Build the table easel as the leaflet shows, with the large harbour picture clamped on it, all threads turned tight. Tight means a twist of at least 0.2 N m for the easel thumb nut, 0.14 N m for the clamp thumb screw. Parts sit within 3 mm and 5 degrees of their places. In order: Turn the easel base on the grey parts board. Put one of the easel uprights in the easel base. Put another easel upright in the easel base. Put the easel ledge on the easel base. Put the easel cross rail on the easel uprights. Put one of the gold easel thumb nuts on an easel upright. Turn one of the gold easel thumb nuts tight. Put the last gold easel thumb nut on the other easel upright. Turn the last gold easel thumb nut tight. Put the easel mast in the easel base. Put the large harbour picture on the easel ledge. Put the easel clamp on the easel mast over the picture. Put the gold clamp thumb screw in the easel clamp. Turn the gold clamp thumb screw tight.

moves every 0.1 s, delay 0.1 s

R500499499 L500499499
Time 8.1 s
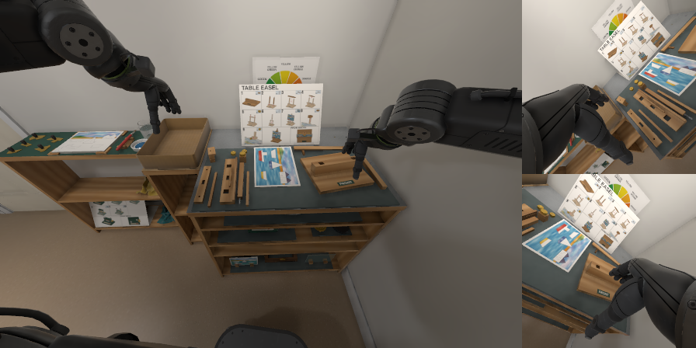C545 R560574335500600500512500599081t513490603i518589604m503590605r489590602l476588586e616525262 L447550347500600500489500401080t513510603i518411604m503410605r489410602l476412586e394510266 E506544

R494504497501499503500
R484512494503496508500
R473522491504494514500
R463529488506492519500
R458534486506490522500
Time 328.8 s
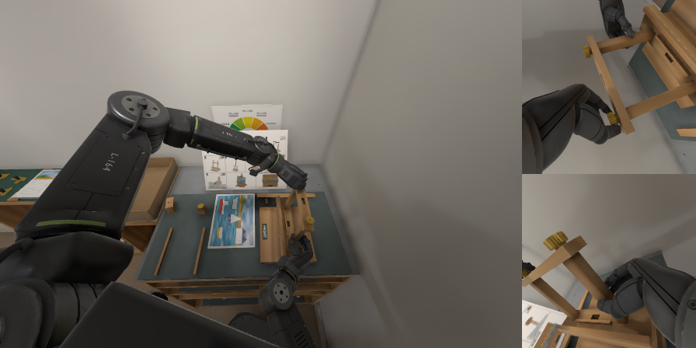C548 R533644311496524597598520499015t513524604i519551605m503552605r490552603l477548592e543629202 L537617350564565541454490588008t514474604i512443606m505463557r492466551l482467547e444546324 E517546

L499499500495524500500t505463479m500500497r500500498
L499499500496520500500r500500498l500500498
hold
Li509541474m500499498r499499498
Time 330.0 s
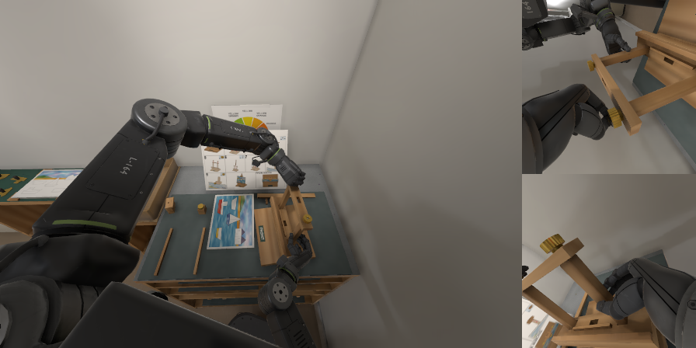C548 R532644312495524597598520500015t512522604i519549605m503551605r490551603l477548592e543629202 L537617350572567521477495597000t508451595i517470597m505462553r492464547l482465542e451550325 E517546

Lt504515510i496481509
L498498500t504514508
Lt505509505l500500502
Rt502514497i499494498m500498500r500498499 Lt504518505i497483504
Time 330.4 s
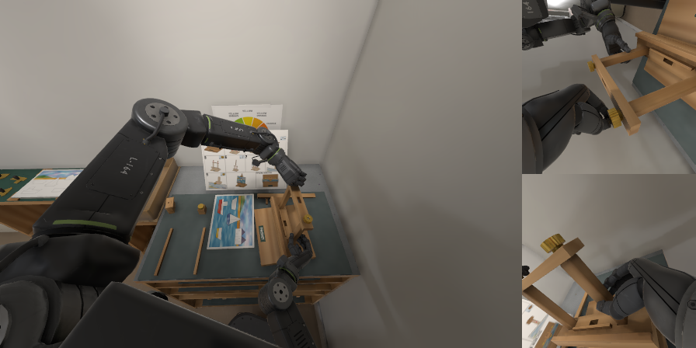C548 R533644311495524597598520500015t512522604i519550605m503551605r490551603l477548592e543629202 L537617350571567521476495597000t507458601i515460603m505463562r492467556l482467550e451549325 E517546

Rt500501500i500499500m500499500r500499500 Lt506522503i498479502
Rt500499500i500501500m500501500r500501500l500501500 Lt504526502i498477502
Rt500499499m500502499r500502500l500502500 Lt504526500i499481500
Rt500499499i500502499m500503499r500503500l500503500 Lt504523499i500488500
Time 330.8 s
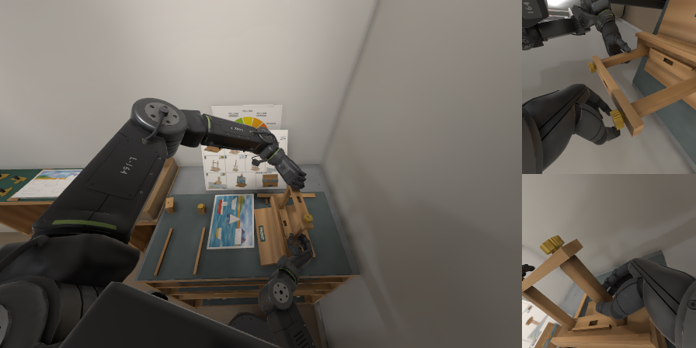C548 R533644311496524597598520499019t512520604i519552605m503552605r490552603l477549592e543629202 L537617350571567521476495597021t511484604i513436605m505463563r492467556l482467550e450549325 E517546

Rt500498500i500502500m500503500r500504500l500504500 Lt502510500i500493500
Rt500494500i500510500m500508500r500510500l499511500 Lt500501500
Rt500489500i499515500m500513500r500513500l500517500
Rt500492500
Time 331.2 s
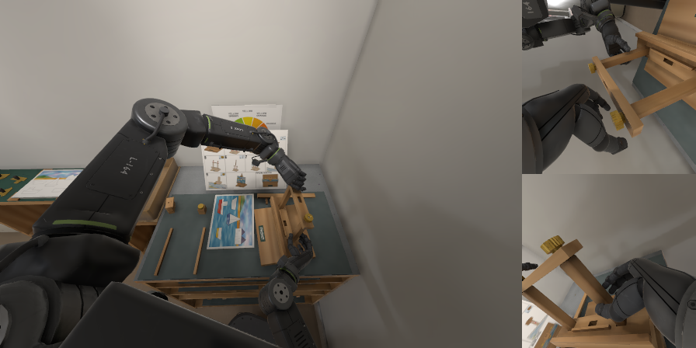C548 R533644311496524597598520499033t512515604i519561605m503561605r490562603l476560592e543629202 L537617350571567521476495597034t513493604i512429605m505463563r492467556l482467550e450549325 E517546

Rt500496500i499507500m500507500r500506499l501510499
Rl500504499
hold
hold
hold
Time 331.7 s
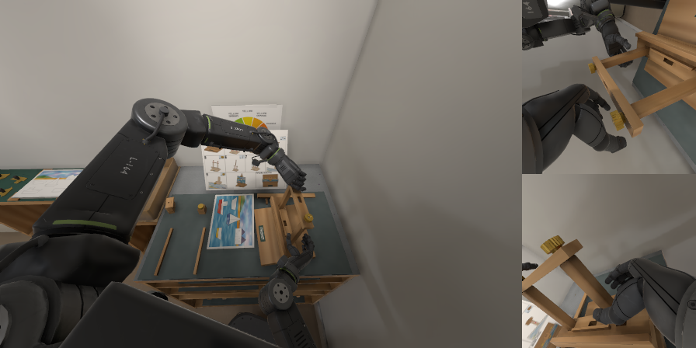C548 R533644311496524597598520499044t512511604i518568605m503567605r490568602l477570591e543629202 L537617350571567521476495597034t513493604i512429605m505463563r492467556l482467550e450549325 E517546

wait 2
R501498493 L501496498
R501495482 L502489498
R502493472 L503480498
R502492467 L501474497
R502493471 L499471497
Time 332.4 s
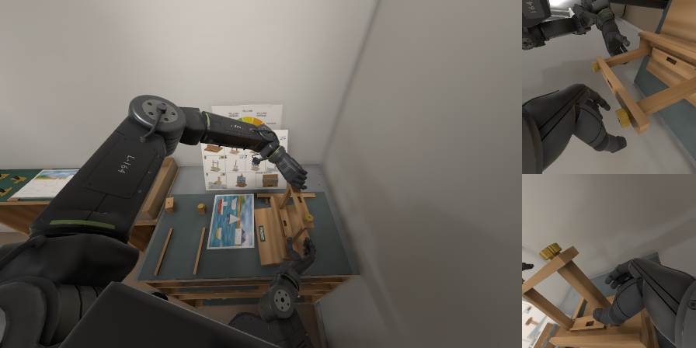C548 R533642305496525597598520499044t512511604i518568605m503567605r490568602l477570591e544628196 L537613350571567521476495597034t513493604i512429605m505463563r492467556l482467550e450547325 E517546

R501495481 L497473496
L497477497
L497486498
hold
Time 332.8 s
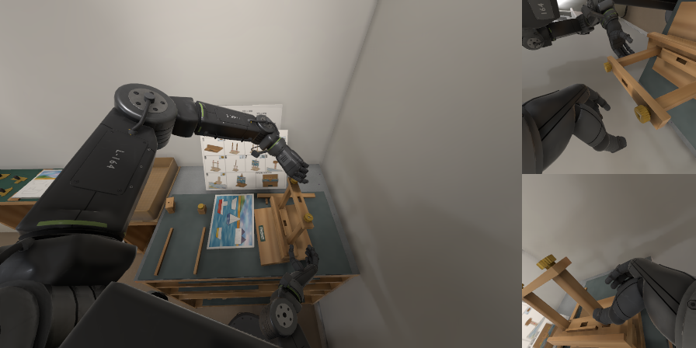C548 R533641301496524597598520499044t512511604i518568605m503567605r490568602l477570591e545627193 L537606349571567521476495597034t513493604i512429605m505463563r492467556l482467550e448542325 E517546

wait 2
R500499498
hold
R501494498502499499500 L500499499499498498500
R503482497506498496500 L498499499498494495500
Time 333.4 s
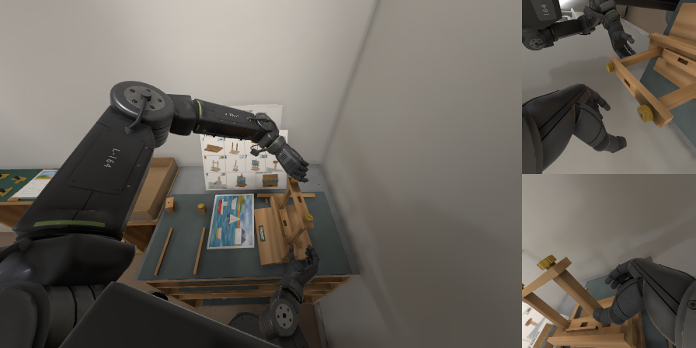C548 R533641300496524597598520500044t512511604i518568605m503567605r490568602l477570591e545627192 L536605349571567521476495597034t513493604i512429605m505463563r492467556l482467550e447542324 E517546

R505467496511497492500 L496499500496490490500
R507453494515496488500 L493499500494485487500
R507443495517494486500t500502500r500497500l500497500 L492500501493483484500
R506436498517493484500t501508500i499497500m500499500e527501503 L491499501492481483500
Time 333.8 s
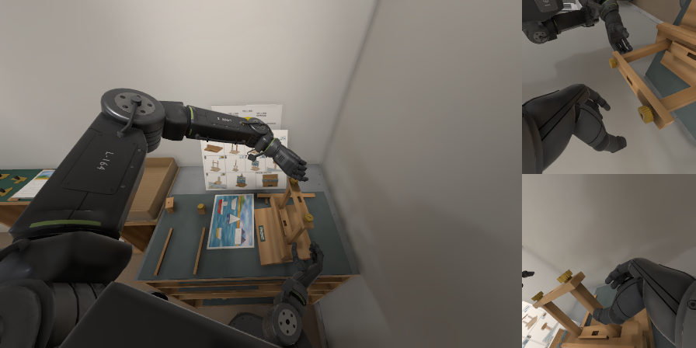C548 R535628299493512599599509505044t512511604i518568605m503567605r490568602l477569591e550626190 L535605350576560527463504593034t513493604i512429605m505463563r492467556l482467550e439546324 E517546

R502432504516491483500t500502500i500498500r500499500 L491499501492481483500
R497431512513490483500t500504500i500497500r500499500 L491499501491480484500
R492431518510489482500t501512498i500493499m500496500 L490499500491480484500
R488432524507489482500t500501500i500499500m500500501e507510538 L489498499490480485500
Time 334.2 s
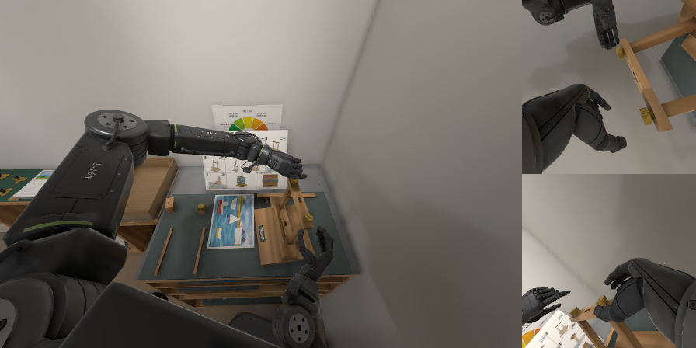C548 R534605303483500599598488517030t513521604i518562605m503565605r490565602l477567591e556628194 L532604351578548540445522581034t513493604i512429605m505463563r492467556l482467550e428556322 E517546

R484433527505488482500t500496500m500499500e510511550 L488498498489480485500
R483435528504488483500e508510557 L488497497488480485500
R484440526503489484500 L488498496487481486500
R487449522503490486500e504504552 L489499495486481486500
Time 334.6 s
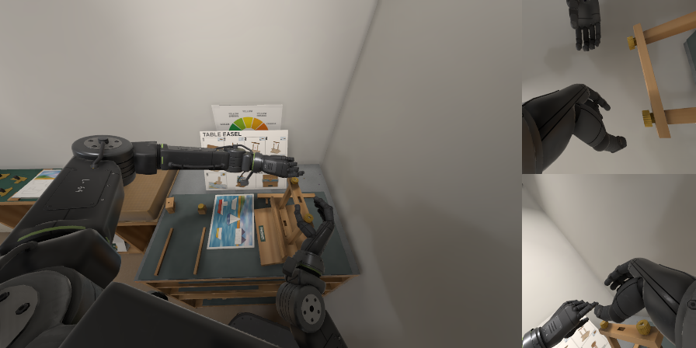C548 R530588311473501596592472526037t513515604i518564605m503565605r490565602l477567591e558631210 L529604351576543549435539566034t513493604i512429605m505463563r492467556l482467550e418567316 E517546

R490461515502493489500e507501543 L489499493485482487500
R494476508 L490499492484483487500
L490498492483484487500
L490498491482485487500
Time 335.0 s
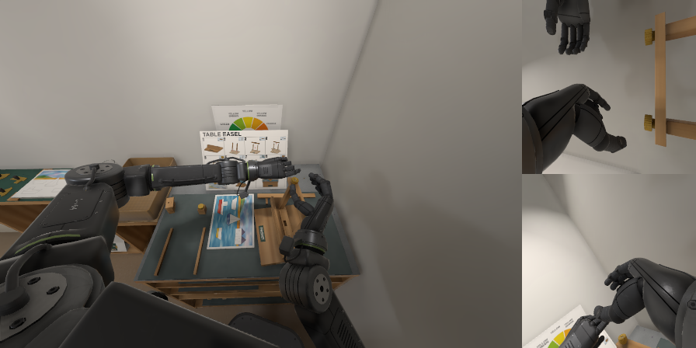C548 R527578315467502594588463531038t513514604i518564605m503565605r490565602l477567591e559631220 L526603349572542556431557545034t513493604i512429605m505463563r492467556l482467550e412580308 E517546

L489498492481486487500
L487498494480486488500
L484498497480486488500
L480498499480485488500
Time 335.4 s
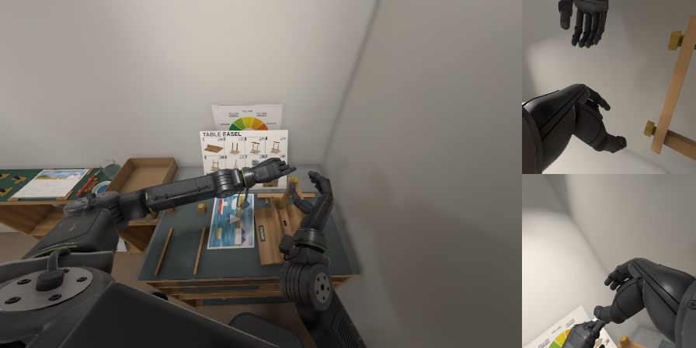C548 R527578316467502594587463531038t513514604i518564605m503565605r490565602l477567591e559631221 L522603348569546557435573521034t513493604i512429605m505463563r492467556l482467550e409594298 E517546

L475498502480485489500
L468498504480484490500
L462499506481483491500
L455499508481482492500e503535448
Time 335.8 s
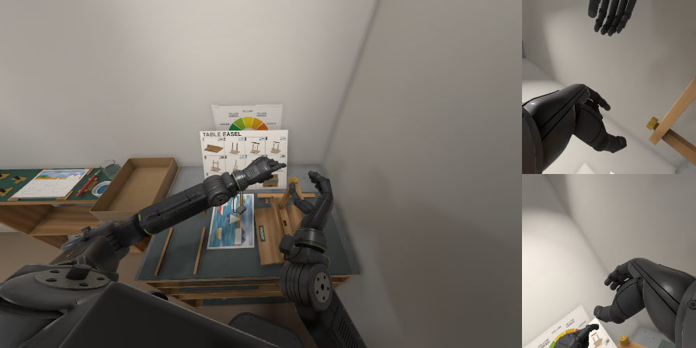C548 R527578316467502594587463531038t513514604i518564605m503565605r490565602l477567591e559631221 L513602349565551557442581494034t513493604i512429605m505463563r492467556l482467550e408606284 E517546

L448500509481481494500e503529449
L441500509481481496500e501522451
L436499508482480498500e499516455
L432497506483479500500
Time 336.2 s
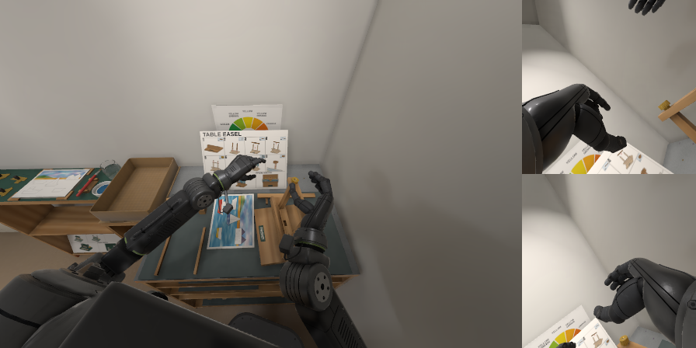C548 R527578316467502594587463531038t513514604i518564605m503565605r490565602l477567591e559631221 L495603352556560557450580466034t513493604i512429605m505463563r492467556l482467550e408613269 E517546

L430494504484478502500
L428491501484477504500
L433490500486479505500
L442490499488482505500
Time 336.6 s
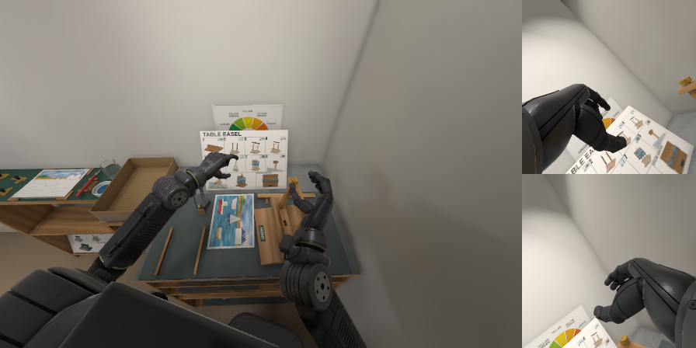C548 R527578316467502594587463531038t513514604i518564605m503565605r490565602l477567591e559631221 L471601353540572557459569441034t513493604i512429605m505463563r492467556l482467550e405614259 E517546

L457492499492486504500
L474495499495491503500
hold
L497498499
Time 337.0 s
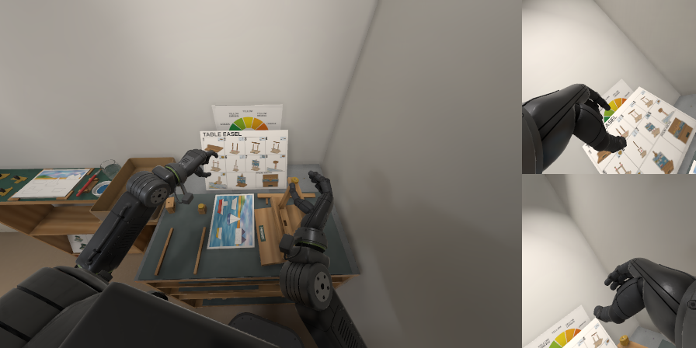C548 R527578316467502594587463531038t513514604i518564605m503565605r490565602l477567591e560631221 L462600354532576556463564433034t513493604i512429605m505463563r492467556l482467550e403612257 E517546

hold
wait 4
R502500498 L502499498
hold
hold
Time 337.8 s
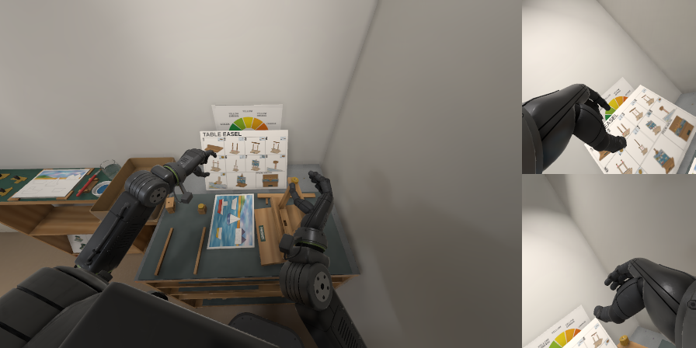C548 R527578316467502594587463531038t513514604i518564605m503565605r490565602l477567591e560631221 L462599354532577556463564433034t513493604i512429605m505463563r492467556l482467550e403613257 E517546

hold
L501499499
R501499499
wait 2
R500498500502499499500
R497494505506498497500
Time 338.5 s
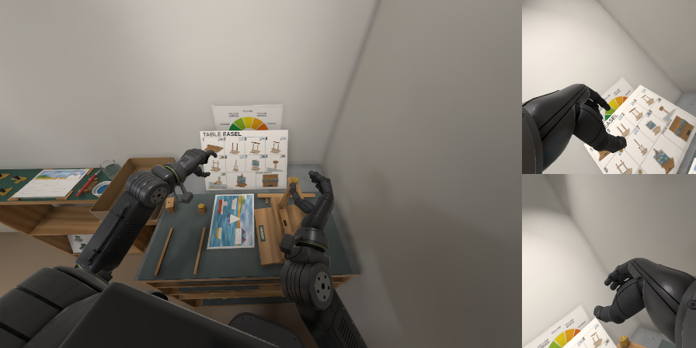C548 R527578316467502594587463531038t513514604i518564605m503565605r490565602l477567591e560631221 L462599354532577556463564433034t513493604i512429605m505463563r492467556l482467550e403613257 E517546

R491488512511496493500e505499514
R482482521518493487500e506497524
R472480530523488481500e507495533
R461482538526483473500e511492543
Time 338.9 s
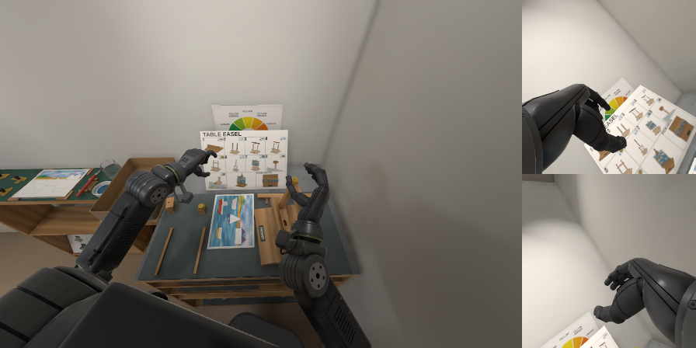C548 R522573322461492592581449529038t513514604i518564605m503565605r490565602l477567591e561630227 L462599354531577556463564433034t513493604i512429605m505463563r492467556l482467550e403613257 E517546

R451490545524478466500e513488551
R446505553519473459500e515482558
R447525563509470453500e516476562
R459547573496470447500e517469564
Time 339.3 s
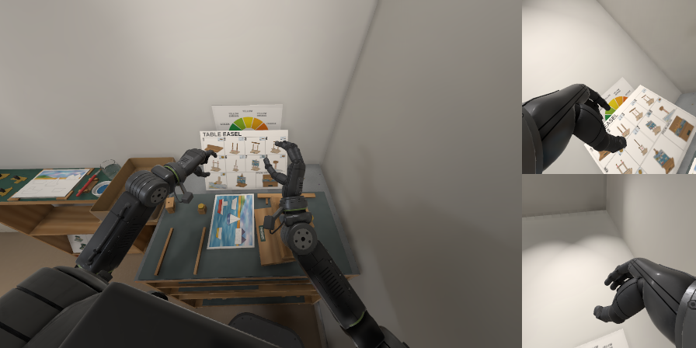C548 R505572337436492576546416530038t513514604i518564605m503565605r490565602l477567591e565626244 L462599354531577556463564433034t513493604i512429605m505463563r492467556l482467550e403613257 E517546

R479567581482475444500e516463565
R509581586469483444500e515458562
R541587585458494447500e511456557
R570582578451505452500e508453552
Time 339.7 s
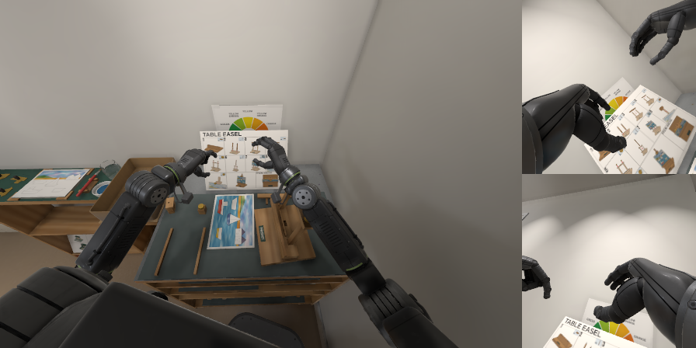C548 R502596362431548555486417554038t513514604i518564605m503565605r490565602l477567591e571613263 L462599353531577556463564433034t513493604i512429605m505463563r492467556l482467550e403613256 E517546

R592569564448516458500e507452547
R603552547450524464500e507452542
R603535530455529470500e506454535
R593520516462529476500e504459528 L501499498
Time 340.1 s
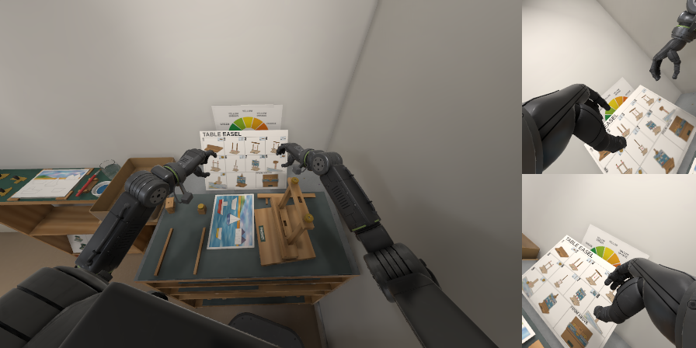C548 R531617378467591525475466590038t513514604i518564605m503565605r490565602l477567591e573599276 L462599353531577556463564433034t513493604i512429605m505463563r492467556l482467550e403613256 E517546

R577510506470526482500e502466522
R556503500479520487500
R535501498487513492500
hold
